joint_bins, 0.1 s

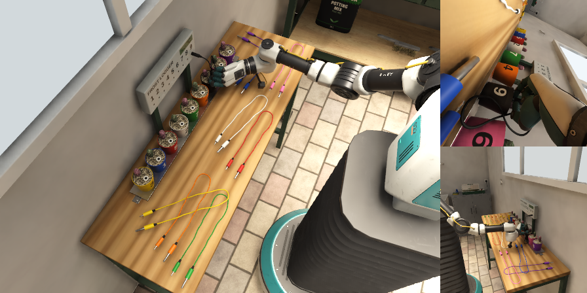R joints 28 28 57 106 -47 -160, 654 -349 79, 96 -9 -25, 12 99 12, 0, tips 11 37 105, 18 58 108, 6 45 63, -10 44 56, -23 42 51. Torso joints 429. Base. Camera 332 483 1064, 16 -48 -86, -95 -31 -1

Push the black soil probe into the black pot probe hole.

129 128 127 128 128 127 0 128 128 128 128 128 128 128 128 128 128 128 128 128 128 128 128 128 128 128
